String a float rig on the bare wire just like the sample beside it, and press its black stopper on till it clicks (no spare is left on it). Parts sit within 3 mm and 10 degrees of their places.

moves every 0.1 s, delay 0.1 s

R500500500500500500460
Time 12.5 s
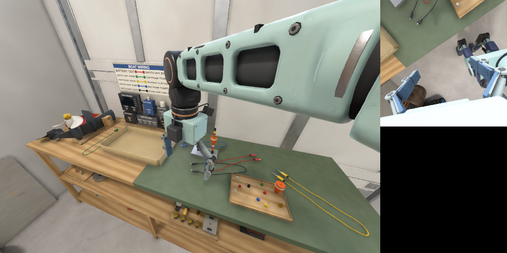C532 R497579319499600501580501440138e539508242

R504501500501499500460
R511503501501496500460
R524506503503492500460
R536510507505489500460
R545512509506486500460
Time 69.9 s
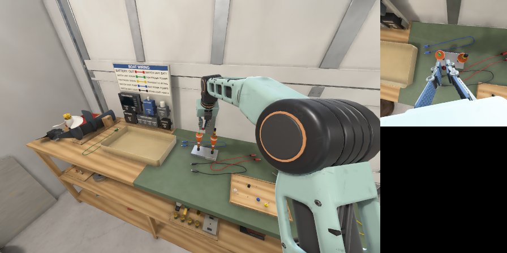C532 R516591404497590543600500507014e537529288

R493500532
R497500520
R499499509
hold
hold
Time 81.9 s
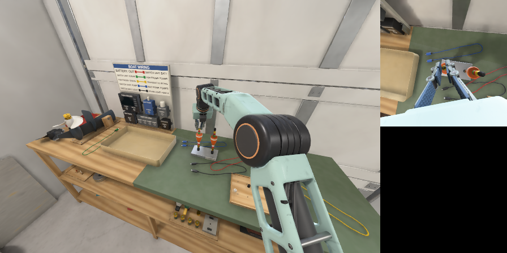C532 R514602414497589546600500507014e535536296

hold
R500500500500500500511
hold
hold
hold
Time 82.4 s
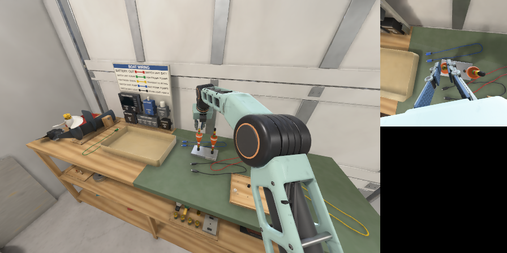C532 R514602414497589546600500507025e535536296

R500500499
R500498494
R501496486
R504493474
R508493463
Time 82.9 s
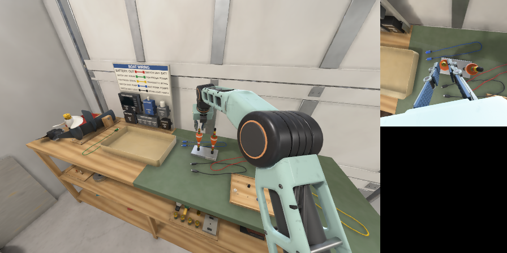C532 R515601409497589546600500507025e536533293

R515498457499499500500
R523506457
R531514462499498500500
R535519468499497500500
R538522470498497500500
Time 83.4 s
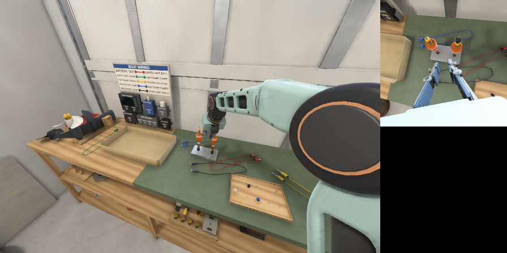C532 R526603388496588547600500509025e542518274

R537521470499497500500
R537521470499497500500
R536521471499497500500
R537521471499498500500
R537521470499498500500
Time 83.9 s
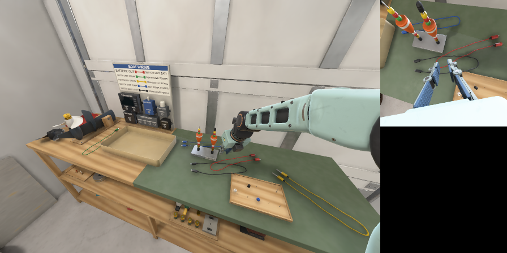C532 R547615372493589546599500515025e550513262

R536521471499497500500
R537522470499497500500
R536522470499497500500e512499492
R535522471499497500500
R530526476
